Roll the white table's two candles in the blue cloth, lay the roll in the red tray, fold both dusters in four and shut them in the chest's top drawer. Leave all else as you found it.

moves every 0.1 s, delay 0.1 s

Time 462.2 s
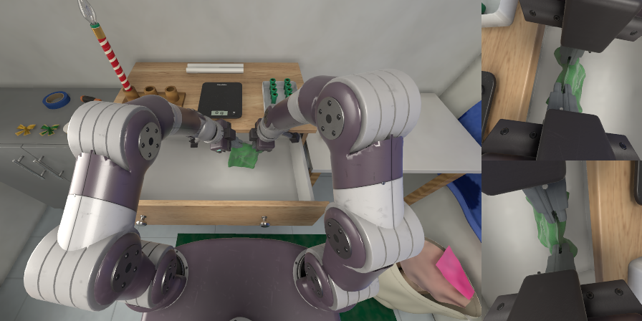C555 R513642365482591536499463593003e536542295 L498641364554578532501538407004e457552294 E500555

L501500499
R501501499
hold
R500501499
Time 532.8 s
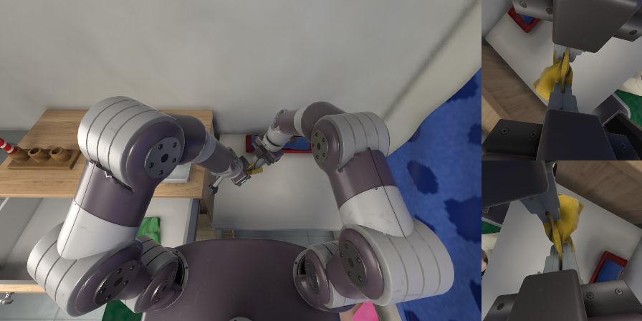C555 R512653351465594501452481585008e541557294 L500652341525590536552519416004e464545283 E500555

R499481487499517501500e502477480 L492485494498518502500e488492491
R499483489498517500500 L494487496498517500500
R500486490497516500500 L495490497498516500500
R500488490497516499500 L495491497497515500500
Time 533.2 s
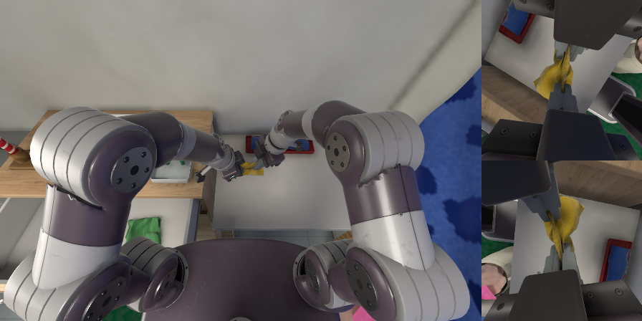C555 R512647346465594508472481594008e541551288 L498647339531591528531518407004e460544280 E500555

R500489490497515499500 L496492497496514500500
R500491491496513500500 L497494497496514501500
R500493492496513500500 L497497498496513501500
R500495493497512500500 L498498499497512501500
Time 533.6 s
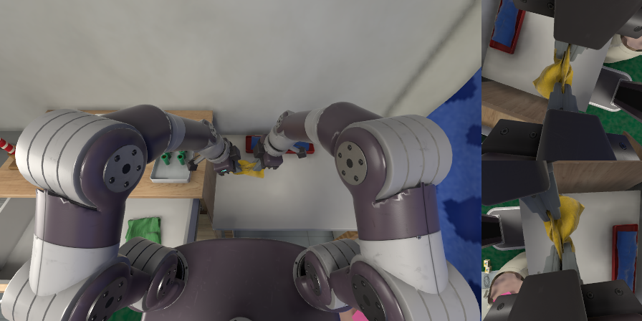C555 R512643342468594511492486599008e541548282 L496642339537592517511513402004e459544280 E500555

R500497495498508500500 L498500499498508500500
hold
hold
hold
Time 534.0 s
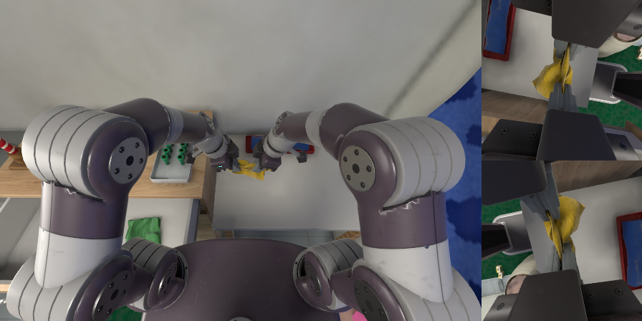C555 R512642340470595511504489599008e541546280 L496641338539592510500511401004e458544282 E500555

hold
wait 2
B494503500
B482507500
L498501496 B469513500
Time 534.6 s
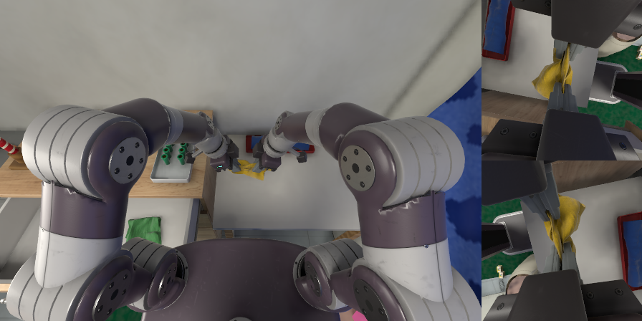C555 R511642339470595510503490599008e541546278 L496642337538592509500510400004e457544279 E500555

B457517500
B448521500
B445522500
R501500501 B445523500
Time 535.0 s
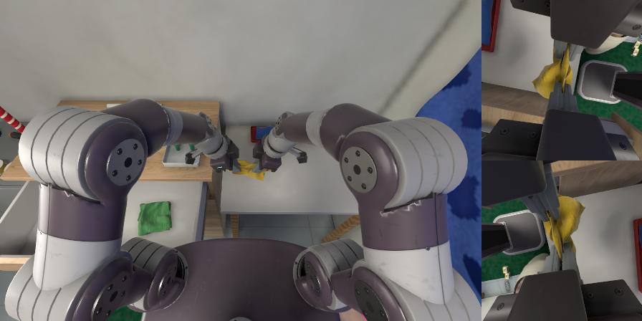C555 R512642340470595511503489599008e541546280 L496641338539592510500511401004e458544282 E500555

B448522500
B456518500
B465514500
B478509500
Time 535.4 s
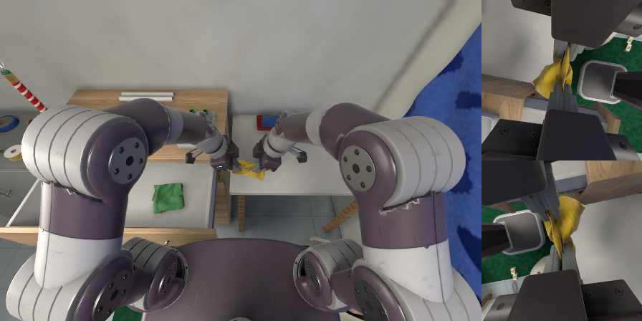C555 R512641341470595512503489599008e542546282 L496641339539592510500511401004e459544283 E500555

hold
B499505500
B501511500
B500519500
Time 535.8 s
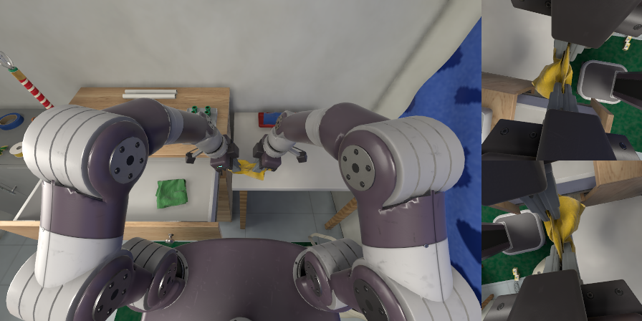C555 R511642340469595511503490599008e540546279 L495641338538592509500510401004e457544281 E500555

B499527500
B497535500
B497542500
B497547500
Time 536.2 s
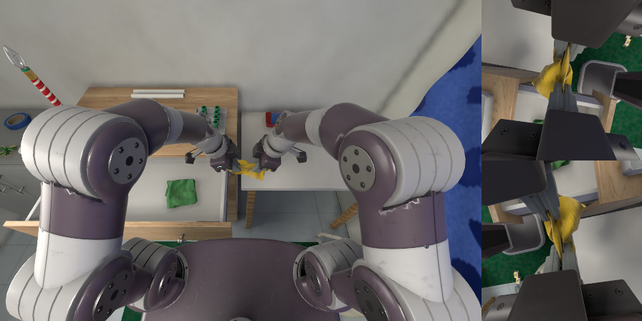C555 R511642340470595511503489599008e541546280 L496641338539592510500511401004e458544282 E500555

B498553500
B497558500
B497562500
B496566500
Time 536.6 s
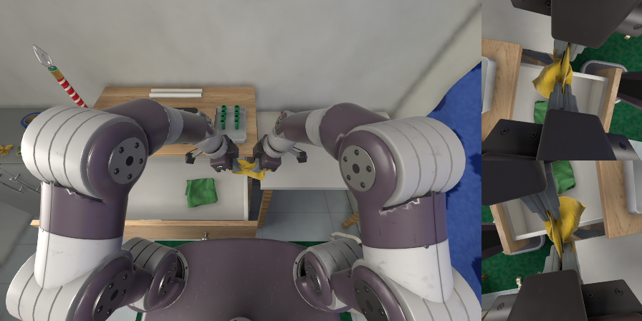C555 R512642340470595511503490599008e541546280 L496641338539592510500510401004e458544282 E500555

B496569500
B496572500
B496572500
B496572500
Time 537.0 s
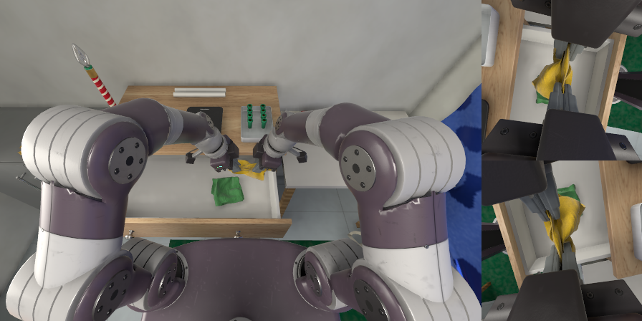C555 R512642340470595511503489599008e545546280 L496641338539592510500511401004e462544282 E500555

B497572500
B497571500
B496569500
B496565500
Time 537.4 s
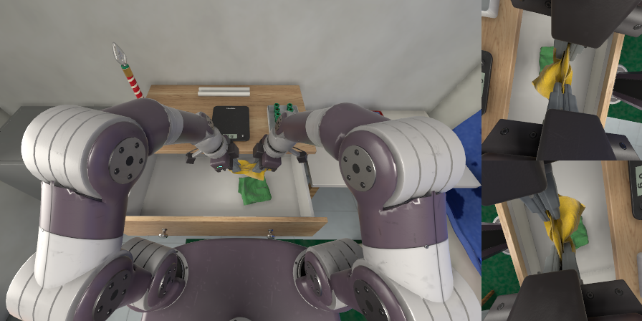C555 R512642340470595511503489599008e545546280 L496641338539592510500510401004e462544282 E500555

B497560500
B497555500
B497550500
B498544500
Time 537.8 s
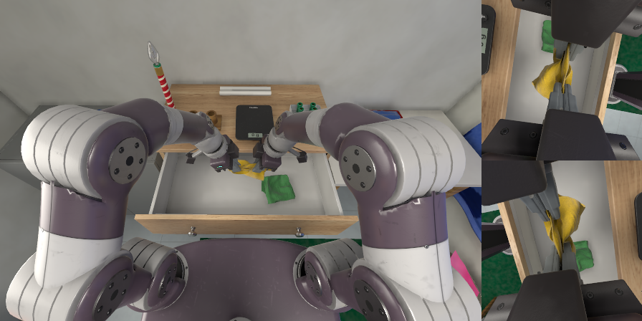C555 R512642340470595511503489599008e542546280 L496641338539592510500511401004e459544282 E500555

B498537500
B498530500
B499523500
B500515500
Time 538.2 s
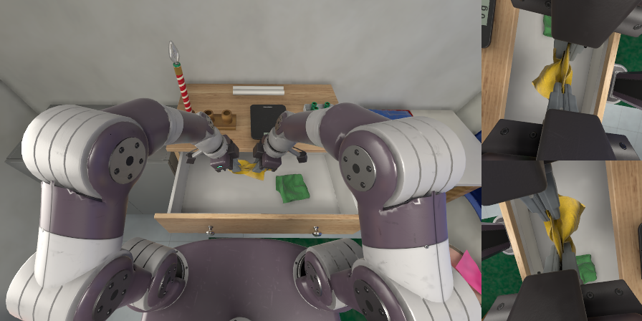C555 R512642340470595511503489599008e544546280 L496641338539592510500511401004e461544282 E500555

B500507500
hold
hold
hold
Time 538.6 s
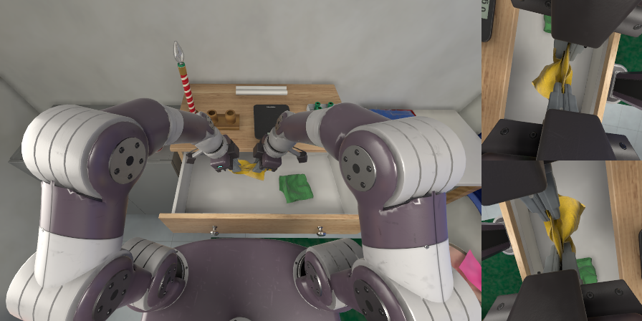C555 R512642340470595511503489599008e542546280 L496641338539592510500510401004e459544282 E500555

L498502499
hold
hold
hold
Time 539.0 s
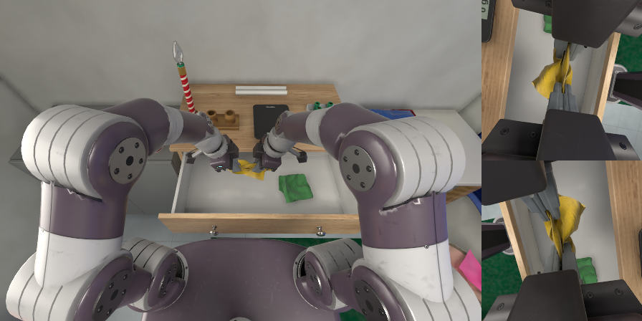C555 R512642340470595511503489599008e542546280 L496641338539592510500511401004e458544282 E500555

R500508505 L500510504
R499517511 L499519509501500501500
R498521515501500501500 L497524513
R498522514 L497525513502500501500
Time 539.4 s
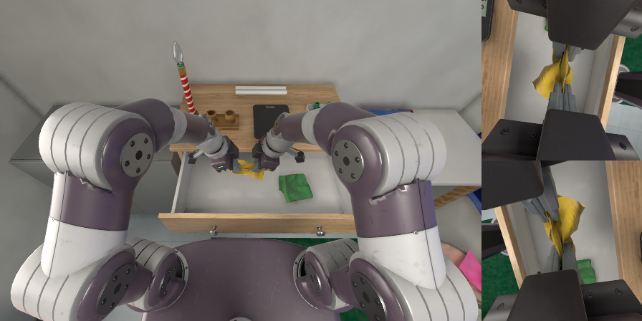C555 R511647344470595511503489599008e540549286 L496647342538592510500511401004e459547287 E500555

R498524513502501500500 L498526512
R499525512 L498528512
R499526512502500500500 L497530512502500501500
R499529513502500500500 L497532512
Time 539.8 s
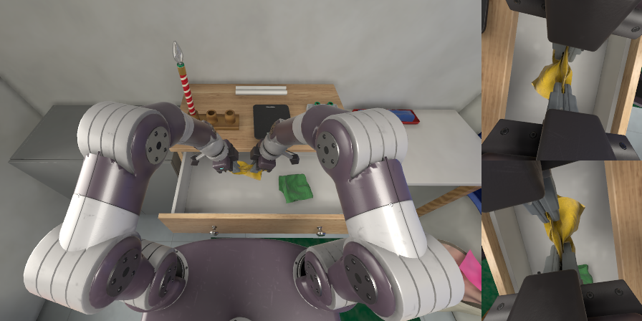C555 R511657349470595512503488599008e539554292 L495656347538592512500513401004e461552293 E500555

R499530513503501501500 L498533512502500501500
R499532511 L498534511
R500533510502500500500 L498535510502500501500
R500534510502500500500 L499536509
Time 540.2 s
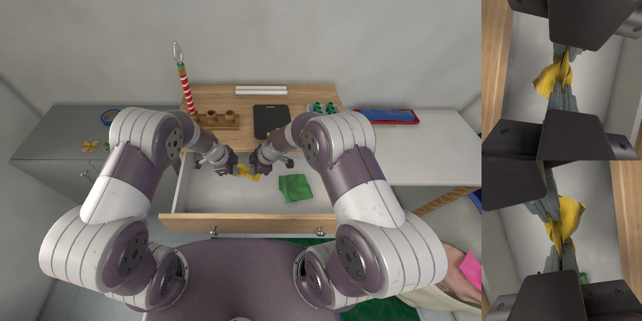C555 R510672355470594514503486599008e537565302 L495671352538592514500515401004e462564303 E500555

R500534509503501500500e497522519 L499537508502500500500
R500534508e497520519 L499536507502500500500
R500533505e498512511 L498535505e503526512
R500530502 L499533502501500501500
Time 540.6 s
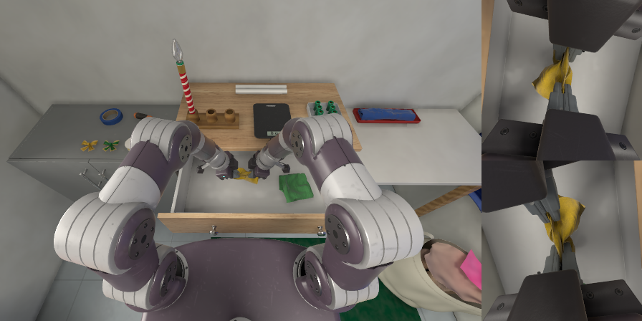C555 R510682358470594516503484599008e536571309 L495682355538591515500516401004e463571307 E500555

R501528495 L499530494
R501527487500500501500 L499529486500500501500
R500522482500500501500 L499525482499500501500
R500519481499500500500 L499522480498500501500
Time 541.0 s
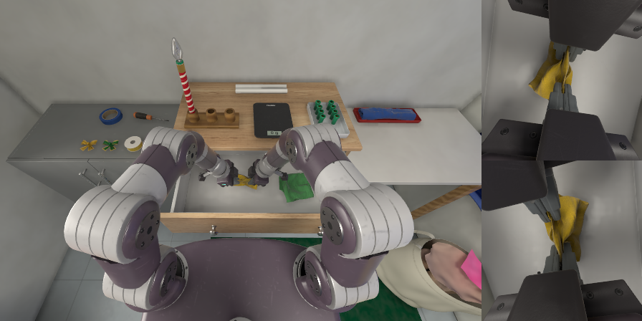C555 R510694355470594516503484599008e535580311 L494694353538591515500516401004e464581309 E500555

R500516480 L499518479
R501513480499501500500 L499515479499500500500
R501507486499501501500 L499509486499500500500
hold
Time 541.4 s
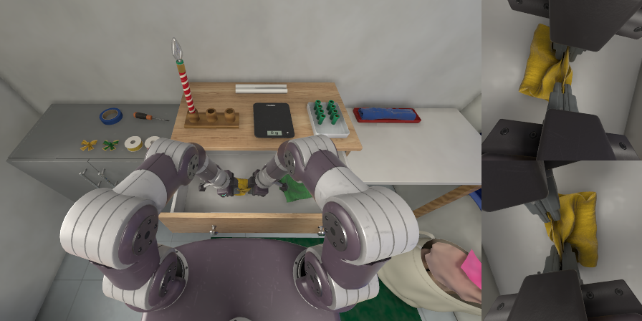C555 R510700347470594514504486599008e535585308 L494700345538591513500514401004e464586306 E500555

L499503499
R501500501500500500500
L499502499
R500499499
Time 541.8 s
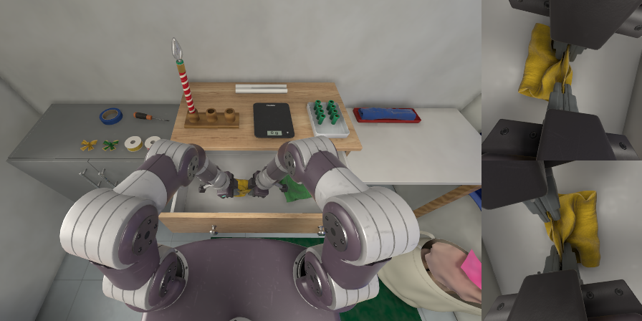C555 R510701347470594514503486599008e535585307 L494700344538591513500514401004e464586306 E500555

R500500498500500500512 L499502498500500501510
R500501496498500500500 L499503497498500501508
R501502492496500501520 L500503497496500501516
R500502490495500501500 L500502494494500501500
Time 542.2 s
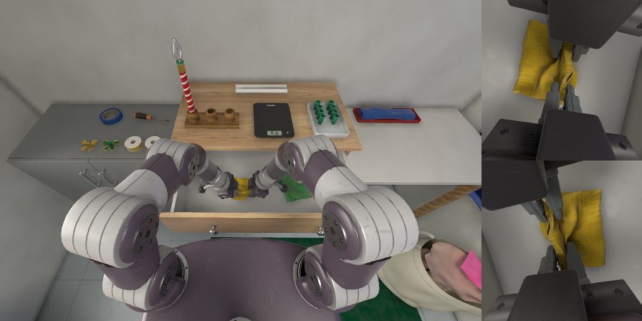C555 R510701346470595512503488599035e535585308 L494701344538592511500512401015e464586307 E500555

R500502488494500500526 L500501491494500500521
R500501486493500500500 L500500488493500500500
R500501485493500500500 L499501488493500500500
R500501490 L500501493
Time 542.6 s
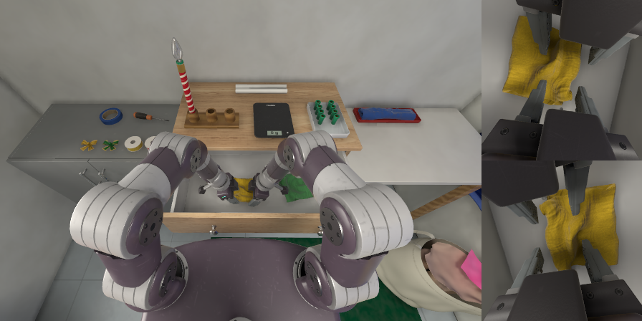C555 R510701341469595503504498600066e534584310 L494701340537593502500503400050e465585310 E500555

R500501496498500500500 L500501497
hold
hold
hold
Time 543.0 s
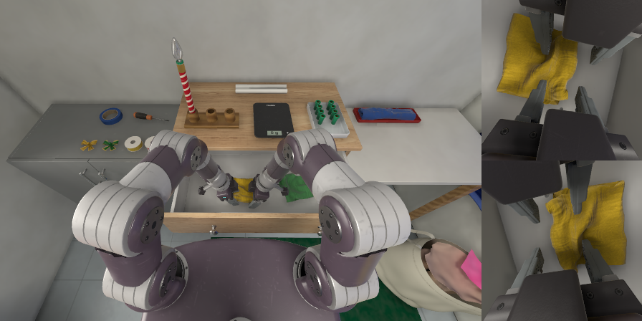C555 R510701339469595501504500600066e534583311 L494701339537593500500500400050e465585311 E500555

hold
hold
L501501500
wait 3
R500487499 L500487499
R500474499 L499474499
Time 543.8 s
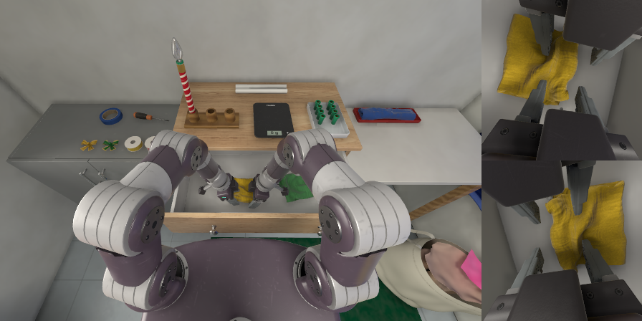C555 R510701339469595501504500600066e534583311 L494701339537593500500500400050e465585311 E500555

R502469499 L497470499
R506471500 L495471500
R513474502500500500500e504486495 L490473502e493474498
R517477503 L486476503
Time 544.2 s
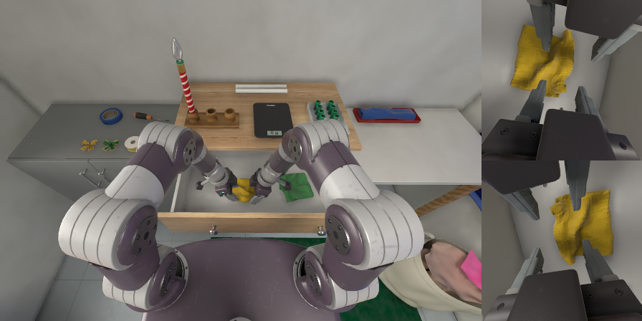C555 R512688340469595501504500600066e537571307 L493688340537593501500501400050e463572308 E500555

R513486502 L490486503
R505496500 L496496500
hold
hold
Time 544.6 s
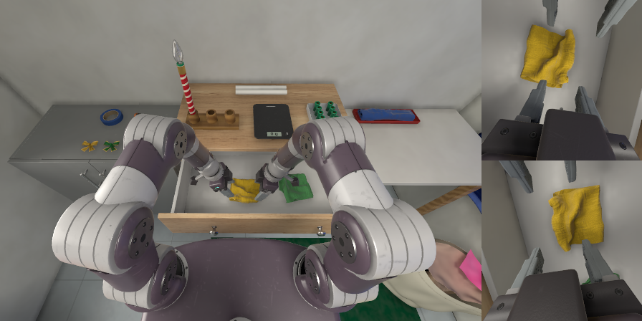C555 R516684341469595501504500600066e539570306 L489684341537593500500500400050e461570307 E500555

R496507505500501497496
R493514510500503494493
R491517512500503492500
R491517513500503492497
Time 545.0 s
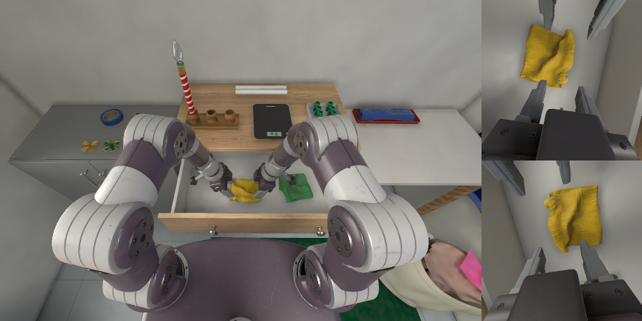C555 R514688344475597501506500600059e535573311 L489684340537593500500500400050e461570307 E500555

R492516512500503492500
R493516511500503493500
R496516507500502495500
R498517503500501498493
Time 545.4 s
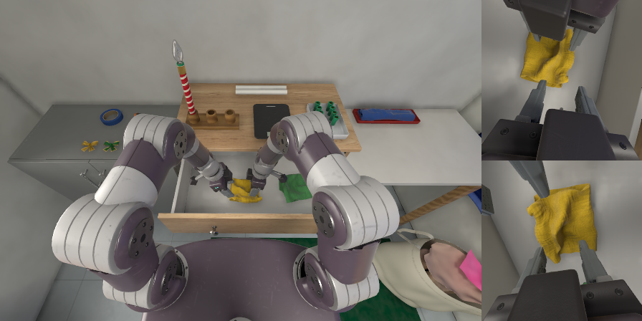C555 R511695349485599501510500599056e529578317 L489684340537593500500500400050e461570307 E500555

R500515501
R501514501501500501496
R501512502
R501511501500500500500
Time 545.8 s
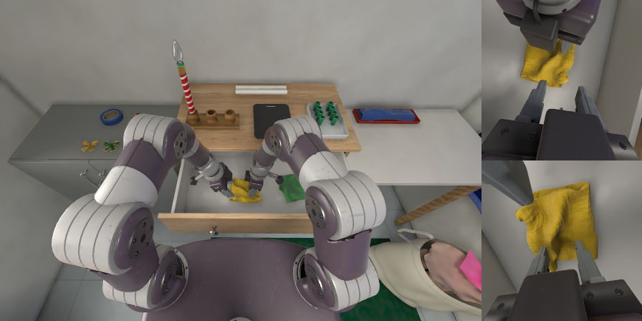C555 R511700350486599501511500599045e528582318 L489684340537593500500500400050e461570307 E500555

R500509501
R500507500
hold
hold
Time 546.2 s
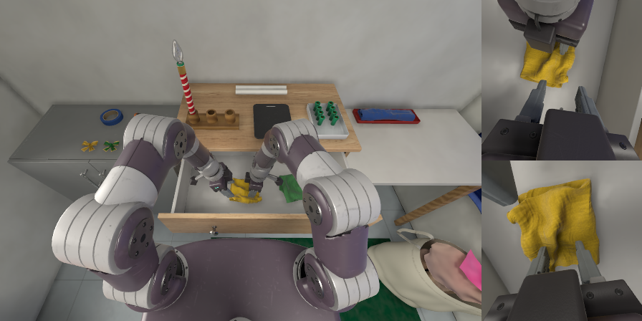C555 R511704350486599501511500599045e528586320 L489684340537593500500500400050e461570307 E500555

hold
hold
R500503499
R500505499
R500505499
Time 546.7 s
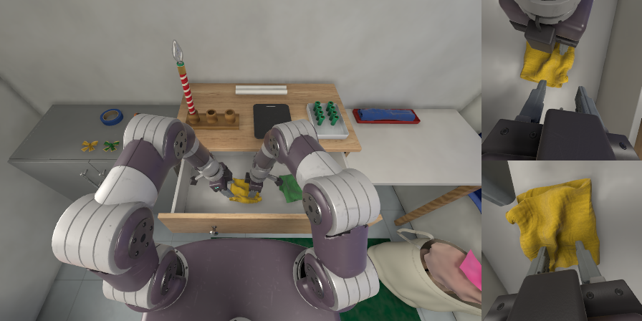C555 R511705350486599501511500599045e528586320 L489684340537593500500500400050e461570307 E500555

R500504499500500500507
R500502498
R500501496500500500510
R500501495
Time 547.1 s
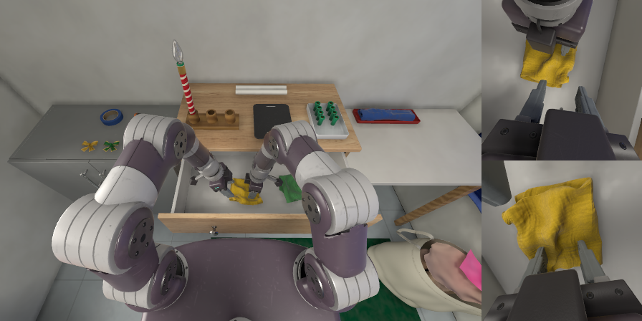C555 R511706350486599501511500599060e528587320 L489684340537593500500500400050e461570307 E500555

R500501496500500500508
R500501496
R499501496
hold
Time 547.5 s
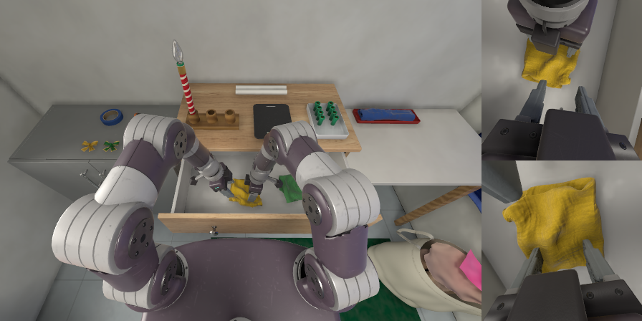C555 R511706348486599501511501599068e527587319 L489684340537593500500500400050e461570307 E500555

hold
R500501499
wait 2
R500488499
R501476499
R503471498501499501500
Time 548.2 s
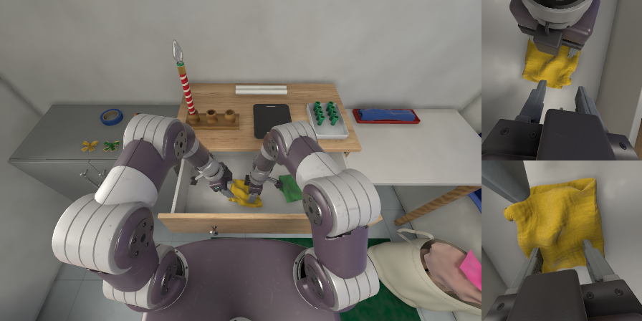C555 R510704348486599501511500599068e527585319 L489684340537593500500500400050e461570307 E500555

R506472496500499502500
R513472493500498503500
R519474491500498504500
R524478488500499504500
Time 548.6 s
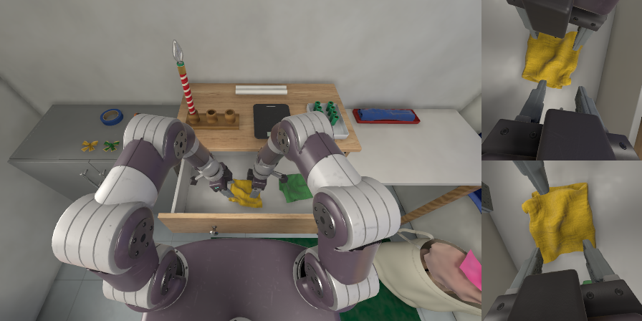C555 R515690346483598502509500600068e534572312 L489684340537593500500500400050e461570307 E500555

R524483488500499503500
R516491492
hold
hold
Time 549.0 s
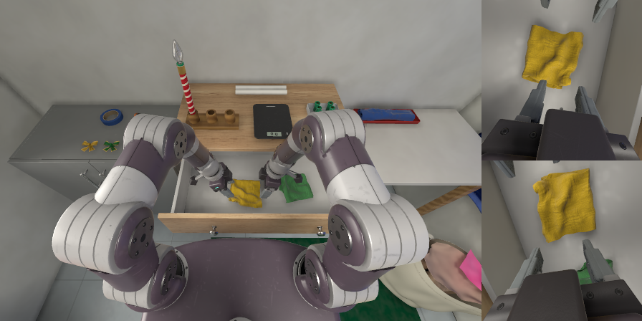C555 R522683343479598502508500600068e539567308 L489684341537593500500500400050e461570308 E500555

hold
R505485500504499496482 L499488499
R510470501508498492461 L497475499
R513464501511498491500 L493468498501500501500
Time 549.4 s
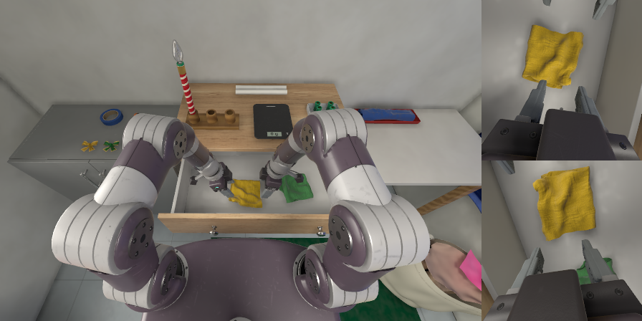C555 R524679343483598505507496600036e539561303 L489680340537593500500500400050e460566304 E500555

R515466502512498491484 L490467497501500503500
R517469505514499491500 L487467497501500506500
R519472507515499492487 L483469496502500508500
R518477507514499494500 L482472495503500508500
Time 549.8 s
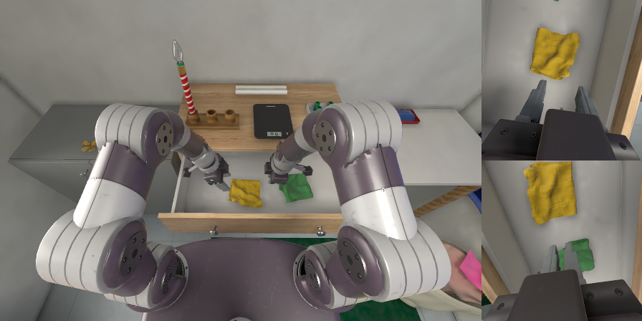C555 R530666345494598521503479598013e540552296 L485668340533594502500502400050e459557300 E500555

R516482506513499495500 L482476494503500507500
R510491503508500497500 L488486495
L495496498500500502500
hold
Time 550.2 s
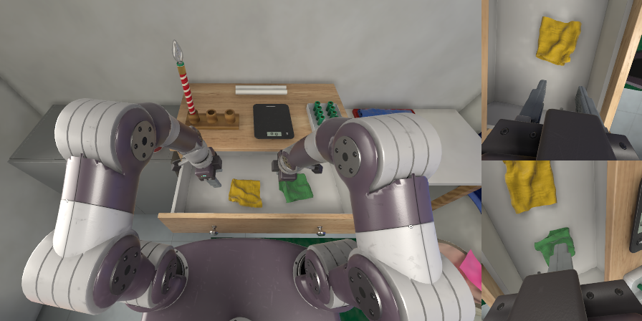C555 R536658347500593537500463593000e542550286 L478658338525597506500506400050e457549292 E500555

hold
hold
hold
R500500498 L500500498
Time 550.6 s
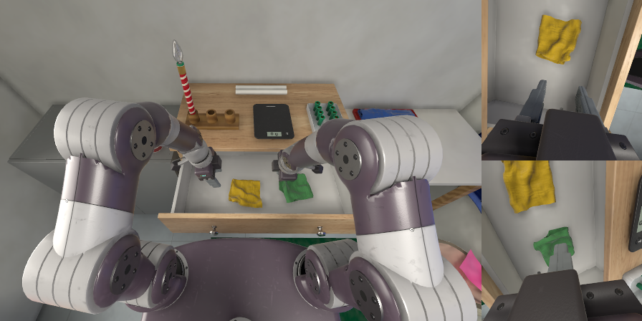C555 R536658347500593537500463593000e542550285 L478658338524597505500505400050e457549291 E500555

R500499498
hold
L500501499
hold
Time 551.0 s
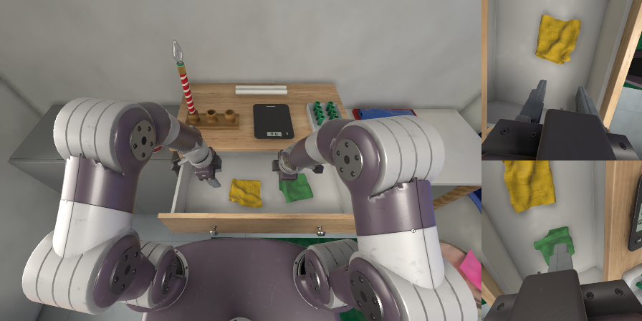C555 R536658347500593537500463593000e542550284 L478658338524597505500505400050e457549291 E500555

hold
R500501499 B497500500
B487500500
B472500500
B458500500
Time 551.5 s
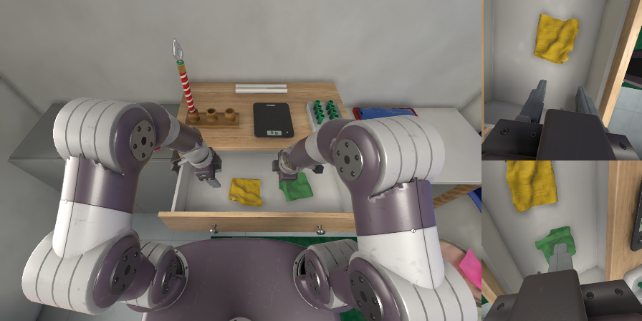C555 R536659346500593537500463593000e542550283 L478658337524597505500505400050e457549290 E500555

B448500500
B441500500
B440500500
B441500500
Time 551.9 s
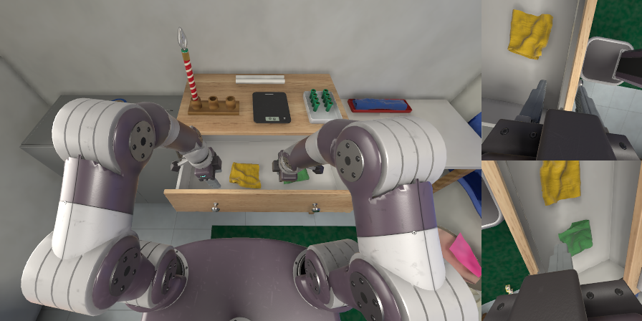C555 R536658347500593537500463593000e542550285 L478658338524597505500505400050e457549292 E500555

B446500500
B454500500
B467500500
B482500500
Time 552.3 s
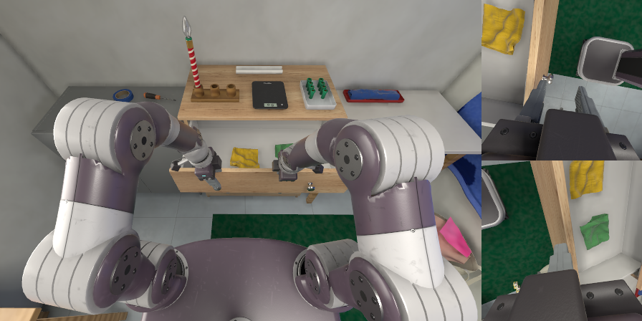C554 R536657348500592538500462592000e542550287 L478657339524597506500506400050e457549294 E500555

hold
hold
hold
hold
